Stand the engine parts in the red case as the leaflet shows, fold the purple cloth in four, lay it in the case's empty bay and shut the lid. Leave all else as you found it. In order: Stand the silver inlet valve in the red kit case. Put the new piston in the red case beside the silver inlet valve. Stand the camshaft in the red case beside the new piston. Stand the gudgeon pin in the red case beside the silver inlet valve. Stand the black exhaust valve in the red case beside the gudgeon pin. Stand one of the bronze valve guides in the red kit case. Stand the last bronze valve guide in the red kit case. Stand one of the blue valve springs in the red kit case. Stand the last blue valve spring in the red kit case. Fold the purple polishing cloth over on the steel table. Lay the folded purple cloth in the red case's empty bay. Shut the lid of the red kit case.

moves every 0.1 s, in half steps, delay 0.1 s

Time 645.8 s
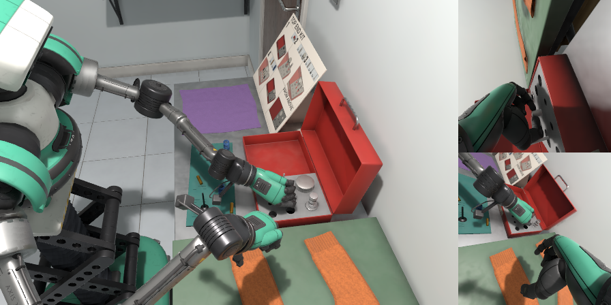C545 R504667353500600500564500577041t515508625i515585625m506544574r490541566l478539560e423652296 L534695409567558545442504581007t517470606i518441609m507455563r490457557l478458552e436657473

R448530595502460500500t500511500i500488500 L483418538491494507500t498514501i498484499m500500506r500501505l501502505e504468549
R448530595502460500500t500509500i500488500 L470440569484488516500t498508500m500500506r500501503
R450532595500460500500t500509500i500492500 L463460592479484522500m500501505r500503504l500500503
R450532595500460500500t500510500i500494500 L460470600477484521500t501500499m500501504r500502503l500500502
R451530593502460502500t501502499i501495499 L460470600477484521500r500501503
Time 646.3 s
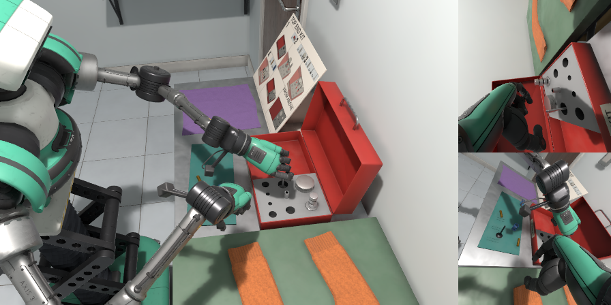C545 R490676379501600500530500595018t515522625i515567626m506543574r490541566l478539560e427659304 L528679423558569543436507576029t515483607i516423608m507456572r490459562l479461557e434652488

R449530593502462502500t501513496i502483495m500500498r500500498l501500498 L458472600477484521500r500500502l500500501
R451530591500462500500t500502500i500499500m500501500r500500501l501500500 L458472600477484521500m500500501l501500501e457480577
R451530587500462500500t501510498i501493498m500500499r500500499l501500499 L458474602477484523500
R464522566500472500500t500495502i499508503m500500501r500500501l500500501 L460472602475484523500
R484510532t500501500i499500500 L458472602477484523500
